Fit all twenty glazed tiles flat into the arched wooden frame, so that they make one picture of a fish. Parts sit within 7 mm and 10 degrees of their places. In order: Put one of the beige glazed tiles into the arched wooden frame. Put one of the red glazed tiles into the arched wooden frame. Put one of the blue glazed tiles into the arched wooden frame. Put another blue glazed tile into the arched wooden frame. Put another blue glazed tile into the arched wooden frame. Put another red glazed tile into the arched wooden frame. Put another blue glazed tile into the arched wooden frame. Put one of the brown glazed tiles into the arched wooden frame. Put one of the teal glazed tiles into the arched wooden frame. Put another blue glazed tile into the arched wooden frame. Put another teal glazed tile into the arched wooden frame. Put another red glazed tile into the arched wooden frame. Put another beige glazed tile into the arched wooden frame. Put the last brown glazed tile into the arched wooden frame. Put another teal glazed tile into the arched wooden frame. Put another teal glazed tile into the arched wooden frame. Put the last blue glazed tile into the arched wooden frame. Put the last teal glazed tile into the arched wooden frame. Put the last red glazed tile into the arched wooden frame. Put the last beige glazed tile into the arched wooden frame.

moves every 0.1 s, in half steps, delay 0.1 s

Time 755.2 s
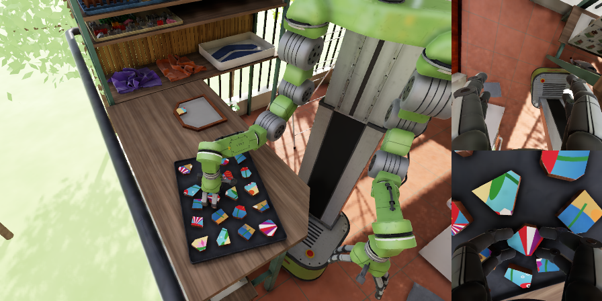C546 R487712399500600500483500401038t518472631i518526630m482520630r482474631e543664451 L600705328500600500426500567126t518574647i518426647m482426647r482574647e632661395

Rt500502500m500499500
Rt500506499i500495499m500496498r500506498
Rt500510497i500490497m500491495r500511496
Rt500508497r500510496
hold
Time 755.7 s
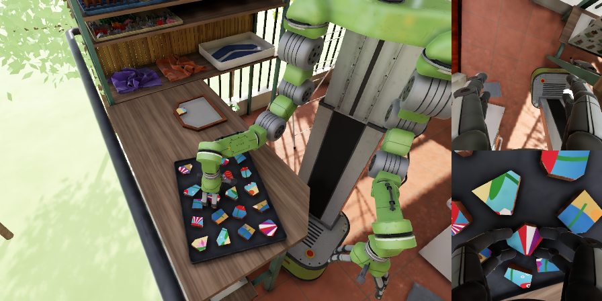C546 R487712399500600500483500401037t518472631i518526630m482519631r482475630e543664451 L600705328500600500426500567126t518574647i518426647m482426647r482574647e632661395

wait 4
R501490502
R501480502
R499472507500496500500
R497470520500490500500
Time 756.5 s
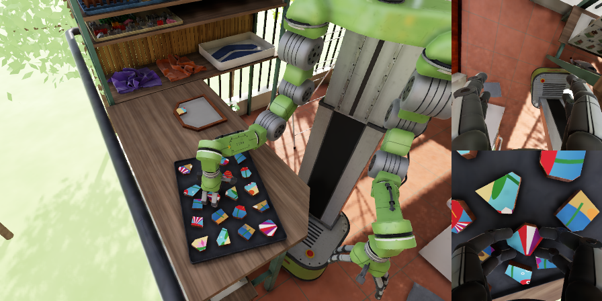C546 R487709400500600500484500401037t518472631i518526631m482519631r482475630e543663451 L600705328500600500426500567126t518574647i518426647m482426647r482574647e632661395

R489470548500472500500
R481476577500454500500
R473486606500436500500t500508497i500489496
R467494625500424500500t500509496i500488495m500488493r500511496
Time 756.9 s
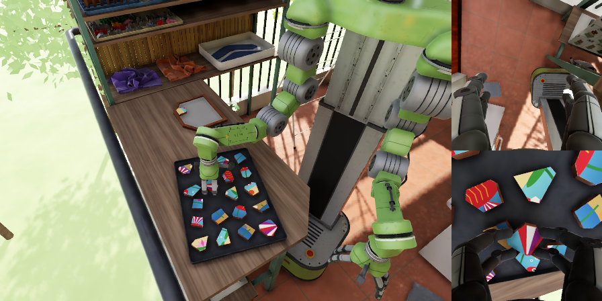C546 R483704414500600499513499401037t518472631i518526631m482519631r482475630e545660456 L600705328500600500426500567126t518574647i518426647m482426647r482574647e632661395

R465498634502420499500t500510496i500487494m500487493r500512495
R466498636503418501500i500486494m500486492r500513495
R466500636503418501500
R466500636503418501500
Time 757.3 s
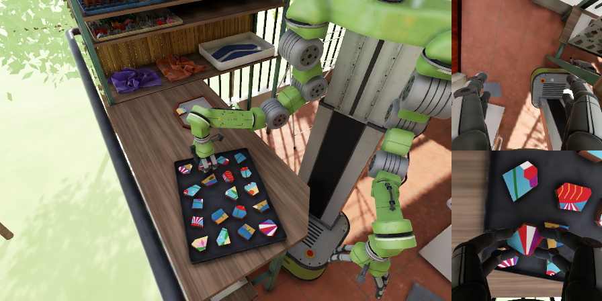C546 R477704437500600499559499420037t518472631i518526631m482519631r482475630e548658462 L600705328500600500426500567126t518574647i518426647m482426647r482574647e632661395

R466500636501418502500
R467498638501418502500
R469500637503418501500
R469498637504418503500
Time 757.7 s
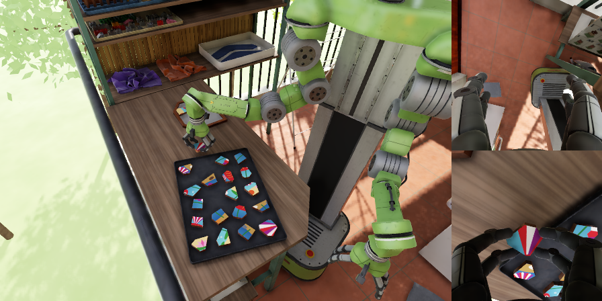C546 R469704468501600499596499472037t518472631i518526631m482519631r482475631e545653468 L600705328500600500426500567126t518574647i518426647m482426647r482574647e632661395

R469498637504418503500e464472530
R470498639503418501500e458468537 Le500498500
R470498639501416502500
R471500638501418502500
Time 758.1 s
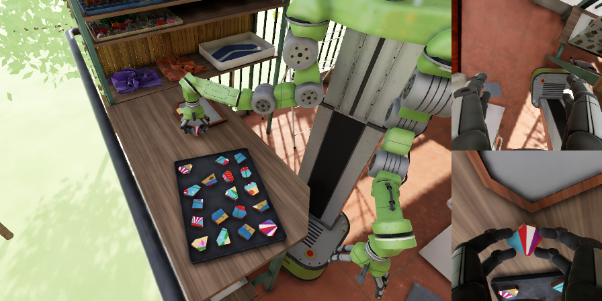C546 R463704492501600499598500522037t518472631i518526631m482519631r482475631e538648473 L600705328500600500426500567126t518574647i518426647m482426647r482574647e632660395

R470498636504418503500
R471498633504420503500
R473498628501424502500
R477500617501430502500
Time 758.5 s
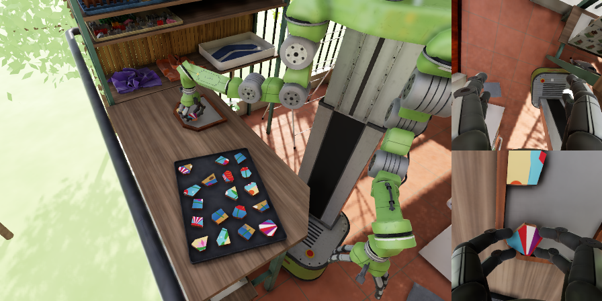C546 R456705519500600499570500571037t518472631i518526631m482519631r482475631e527642484 L600705328500600500426500567126t518574647i518426647m482426647r482574647e632660395

R479504600502440504500
R484506580504452503500
R489506557503466501500e475494535
R492506538501476502500e481502525
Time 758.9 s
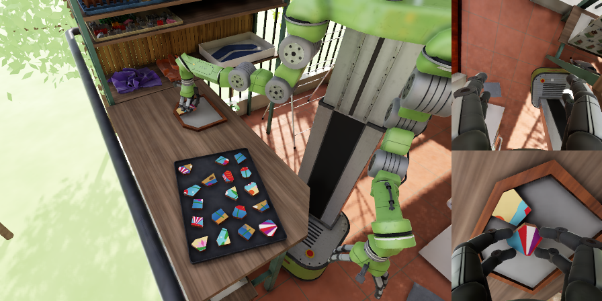C546 R452706539501600499535500594037t518472631i518526631m482519631r482475631e516636498 L600705328500600500426500567126t518574647i518426647m482426647r482574647e632661395

R496506522501486502500i500488495m500488494r500511497
R496500511t500508496i500490496m500490495r500508497
R501500502
hold
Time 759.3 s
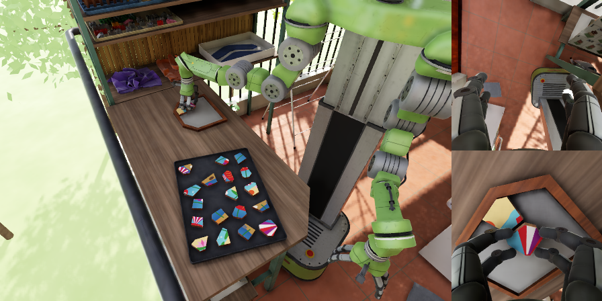C546 R451707542500600500529500596037t518473631i518526631m482519631r482475631e515636500 L600705328500600500426500567126t518574647i518426647m482426647r482574647e632661395

hold
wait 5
R504498498
hold
hold
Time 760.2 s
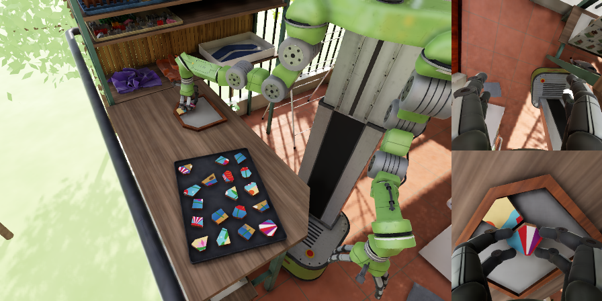C546 R451708542500600500530500596037t518473631i518526631m482519631r482475631e515637500 L600705328500600500426500567126t518574647i518426647m482426647r482574647e632661395

hold
R502498499500498500500
R500498500500494500500
R500500500500494500500
R502504499
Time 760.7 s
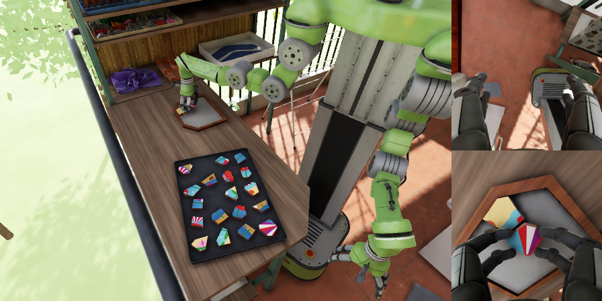C546 R451708542500600500527500596037t518473631i518526631m482519631r482475631e515636500 L600705328500600500426500567126t518574647i518426647m482426647r482574647e632661395

R502508499
R502508499
R502508499
R502506499
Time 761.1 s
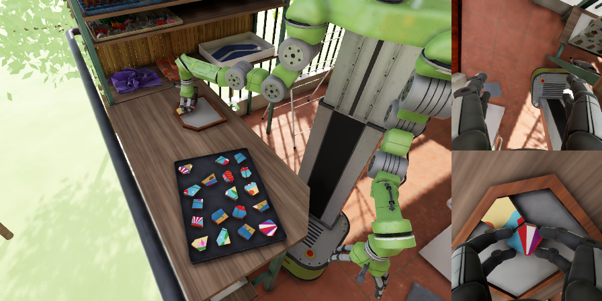C546 R451710542500600500527500596037t518473631i518526631m482519631r482475631e515637500 L600705328500600500426500567126t518574647i518426647m482426647r482574647e632661395

hold
hold
R503498501
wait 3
Ri500491496m500491495r500507498
Rt500503498i500496498m500496498r500503499
R502492499t500499500i500500501m500501500r500499500
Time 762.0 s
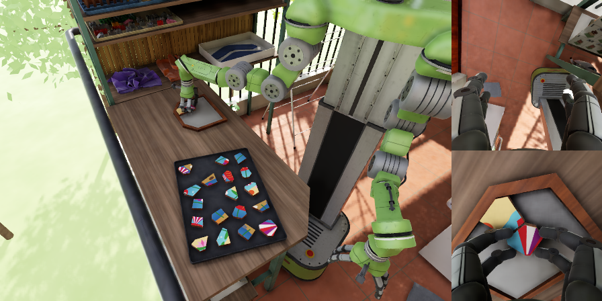C546 R451710542500600500527500596037t518473631i518526631m482519631r482475631e515638500 L600705328500600500426500567126t518574647i518426647m482426647r482574647e632661395

R502484499i500501500
R504478494501502502500t500498500i500502500m500502500r500498500
R506478481500506500500t500499500m500504500
R512480453500516500500t500495500i500507502m500512500r500493501
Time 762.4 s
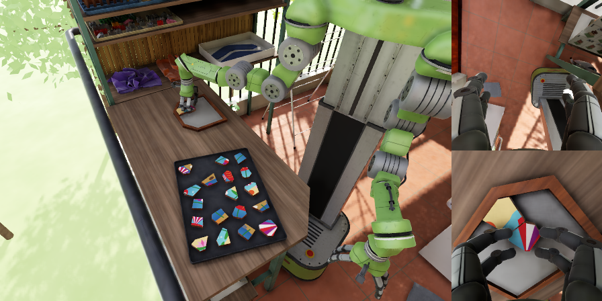C546 R451708541499600500528500596040t518471631i518527631m482521631r482473631e516637499 L600705328500600500426500567126t518574647i518426647m482426647r482574647e632661395

R518482426500528500500m500511501r500494501
R526490397500540500500i500504500
R530494377500546500500
R532498369497550499500t500500501
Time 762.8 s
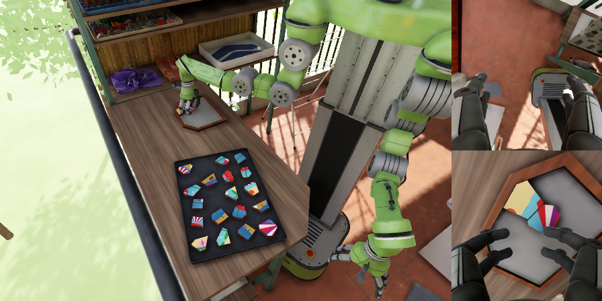C546 R454705525499600501548500588050t518467631i518533632m482532632r482468632e525642487 L600705328500600500426500567126t518574647i518426647m482426647r482574647e632661395

R532498369497550499500
R530500368497550499500t500501500
R530500368497550499500
R530500368497550499500
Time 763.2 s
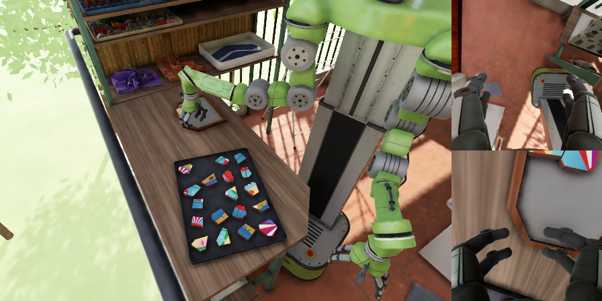C546 R461705498499600501575500566049t518467632i518533631m482532632r482467632e536648475 L600705328500600500426500567126t518574647i518426647m482426647r482574647e632661395

R532500369497550499500
R532500369497552499500
R534500368497552499500
R534502368497550499500
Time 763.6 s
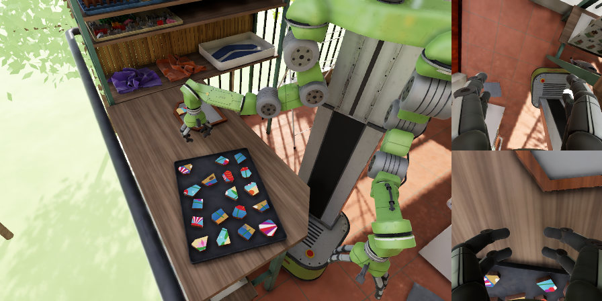C546 R467704472499600501593501536049t518468631i518533631m482532632r482467632e545651468 L600705328500600500426500567126t518574647i518426647m482426647r482574647e632661395

R535502370497550499500
R535500370497550499500
R536500372497550499500
R538500371497550499500
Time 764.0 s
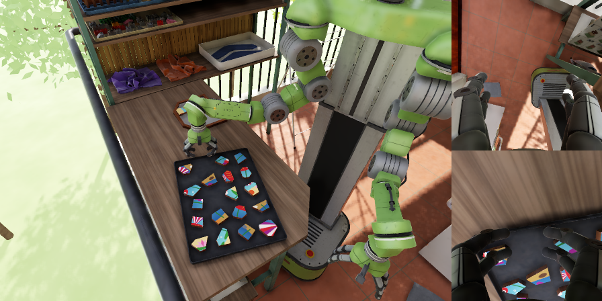C546 R474704445499600501600501501049t518468631i518533631m482532632r482467632e548655464 L600705328500600500426500567126t518574647i518426647m482426647r482574647e632661395

R538500371497550499500
R538500371497550499500
R538500371497550499500
R540500372497550499500
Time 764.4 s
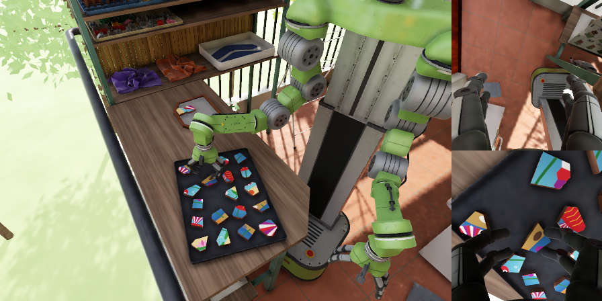C546 R481705422499600501596501471049t518468631i518533631m482532632r482467632e547657459 L600705328500600500426500567126t518574647i518426647m482426647r482574647e632661395

R539500375497550499500
R538502380497548499500
R534502391497544499500e482494446
R529504407498536501500e486494451 Le500496500
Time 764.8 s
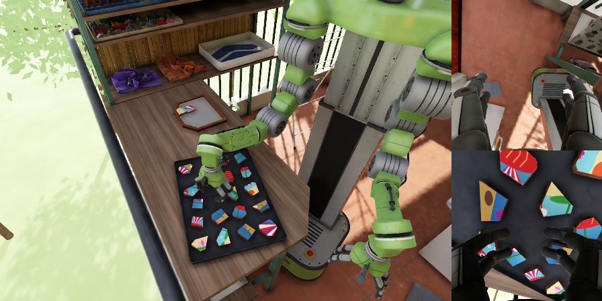C546 R490705394500600501578501437049t518468631i518533631m482532632r482467632e542658447 L600705328500600500426500567126t518574647i518426647m482426647r482574647e632661395

R523506426498528501500
R516510447497520499500
R511508465497514499500
R506506481498508501500
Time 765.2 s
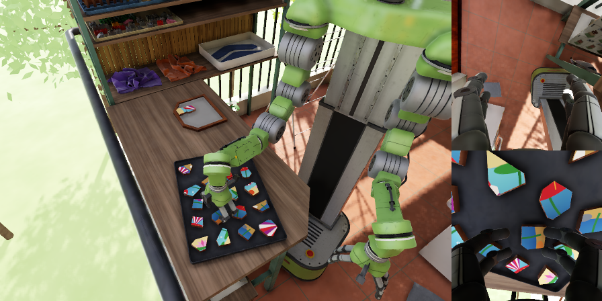C546 R494707380500600501565501424049t518468631i518533631m482532632r482467632e541658440 L600705328500600500426500567126t518574647i518426647m482426647r482574647e632661395

R504502491498504501500
hold
hold
hold
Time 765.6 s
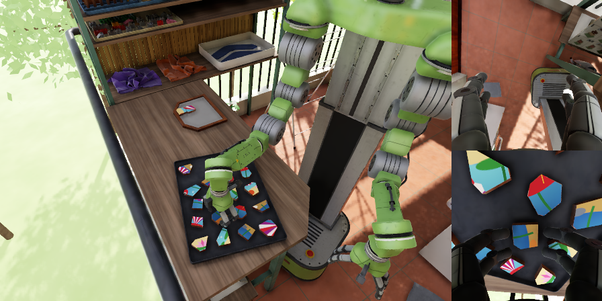C546 R495707378500600500563500422049t518468631i518533631m482532632r482467632e541658439 L600705328500600500426500567126t518574647i518426647m482426647r482574647e632661395

hold
hold
hold
R501500502
R499500503
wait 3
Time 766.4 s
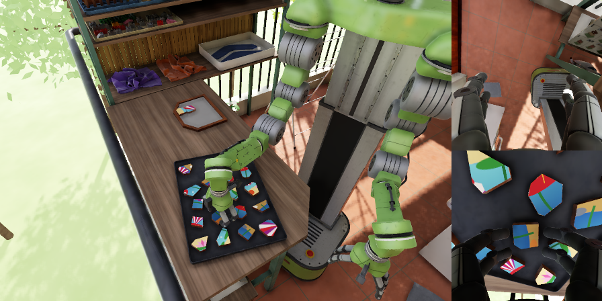C546 R495708379500600500563500422049t518468631i518533631m482532632r482467632e541658439 L600705328500600500426500567126t518574647i518426647m482426647r482574647e632661395

R500504504
R498510505500502500500
R498516505
R499518503
R501516502499500498500
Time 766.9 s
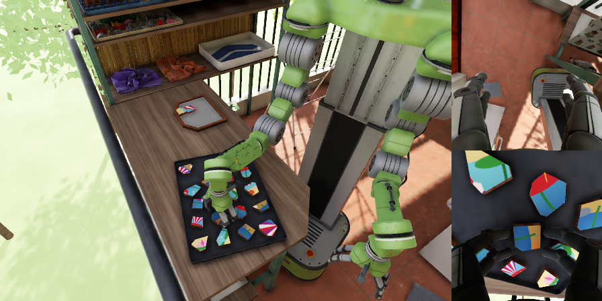C546 R494710379500600500562500421049t518468631i518533631m482532632r482467632e541660440 L600705328500600500426500567126t518574647i518426647m482426647r482574647e632661395

R501510502t500502499i500497500m500498499r500503499
Rt500505499i500495500m500496499r500505499
Rm500496499
Ri500495500m500496500r500505500
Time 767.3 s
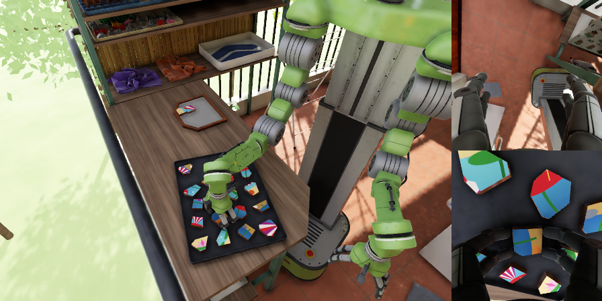C546 R494712379500600500562500421043t518471631i518530631m482530631r482470631e541660440 L600705328500600500426500567126t518574647i518426647m482426647r482574647e632661395

Rt500506500i500494500m500494500r500501500
Rt500503499i500496498m500496498r500503498
Rt500505498i500494497m500494497r500506497
R501492502i500495497r500505498
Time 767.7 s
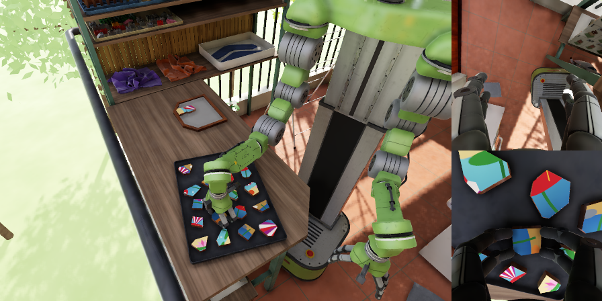C546 R494712379500600500562500421039t518472631i518527631m482528631r482472631e541660440 L600705328500600500426500567126t518574647i518426647m482426647r482574647e632661395

R501482502i500494498r500506499
R499472507500498500500i500493497m500493497r500507498
R494468519500496500500t500506497i500492497m500492497
R486470547500490500500t500507497i500491497m500491497r500508497
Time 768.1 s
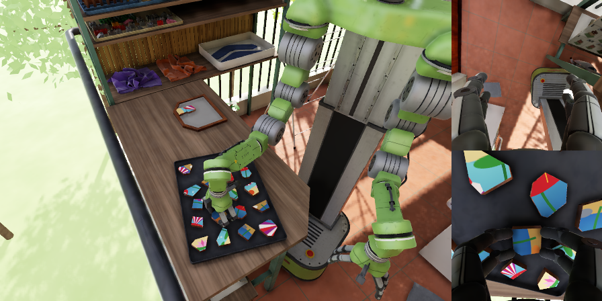C546 R494708380500600500563500422039t518472631i518528631m482528631r482473630e541659440 L600705328500600500426500567126t518574647i518426647m482426647r482574647e632661395

R477476579500484500500i500490496m500490496r500509497
R469486608500476500500
R462492625500472500500t500509496i500488495m500488495r500511496
R460498633503470501500
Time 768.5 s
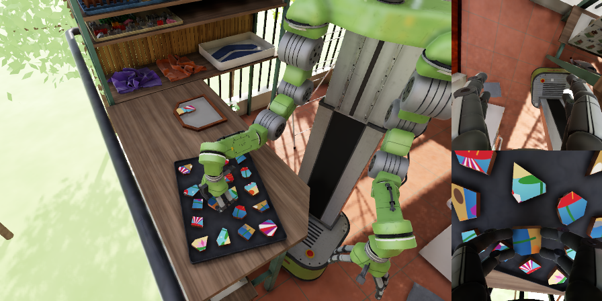C546 R489704397500600499572499431039t518472631i518528631m482528631r482473630e543658451 L600705328500600500426500567126t518574647i518426647m482426647r482574647e632661395

R461500634503470501500i500487495m500487495r500512496
R461500634503470501500
R461500636502470499500
R463500635502470499500
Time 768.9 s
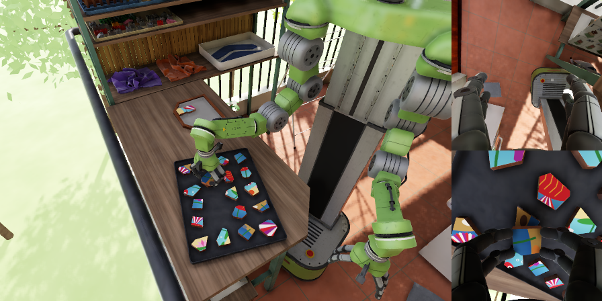C546 R480704423500600499585500447039t518473631i518528631m482528631r482473630e547657460 L600705328500600500426500567126t518574647i518426647m482426647r482574647e632661395

R467500638501470502500
R471500638501470502500
R473500637503470501500
R476500638503470501500
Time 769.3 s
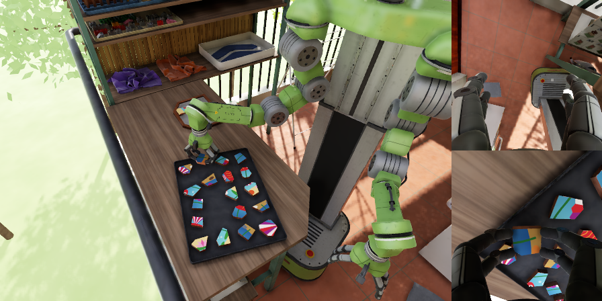C546 R473704451500600499594499466039t518473631i518528631m482528631r482473630e547655466 L600705328500600500426500567126t518574647i518426647m482426647r482574647e632661395

R477498640503470501500
R482500641503472501500
R484498641503470501500
R488500640503470501500
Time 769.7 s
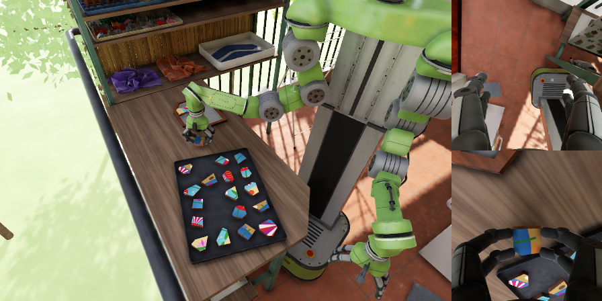C546 R469704475500600499599499484039t518473631i518528631m482528631r482473630e544653470 L600705328500600500426500567126t518574647i518426647m482426647r482574647e632661395

R491498641503470501500t500510495
R494498642501470502500
R494498642501470502500e463474550
R496500643503470501500
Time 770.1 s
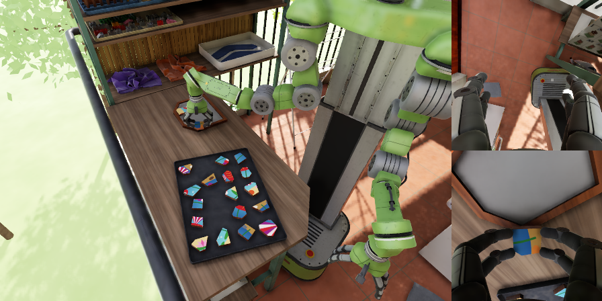C546 R466704507500600499600500507039t518473631i518528631m482528631r482473630e536649480 L600705328500600500426500567126t518574647i518426647m482426647r482574647e632660395

R498498642503470501500
R499500640503470501500
R500498637503472501500
R501498630503474501500
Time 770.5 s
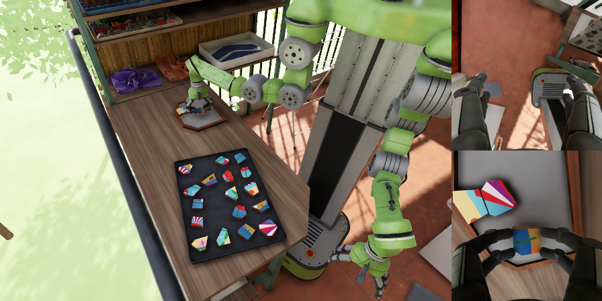C546 R465704532501600499597500525039t518473631i518528631m482528631r482473630e529645490 L600705328500600500426500567126t518574647i518426647m482426647r482574647e632660395

R501500621501474502500
R500502601501478502500
R500506583503482501500
R499508559503488501500
